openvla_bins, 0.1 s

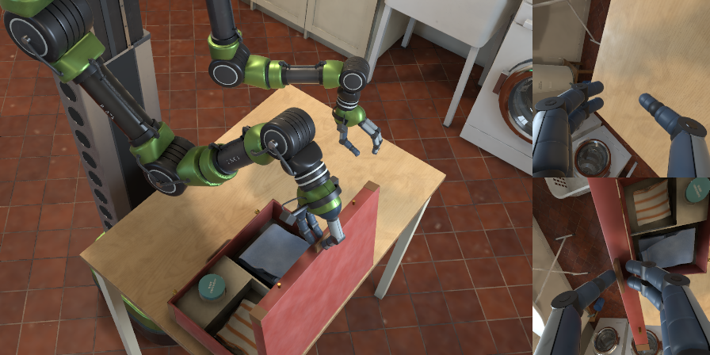R 105 118 1091, 9 72 69, -68 -46 57, 12, tips 0 -15 145, 12 14 147, -12 14 147. L 284 -81 1614, 47 81 36, -76 15 64, 45, tips 0 32 146, 12 -30 147, -12 -30 147. Base. Camera 1323, 5 -62 -79

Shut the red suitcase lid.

118 123 136 122 132 124 24 128 128 128 128 128 128 128 128 128 128 128 128 128 128 128 91 128 128 128 128 128 128 128 128 128 128 128 128
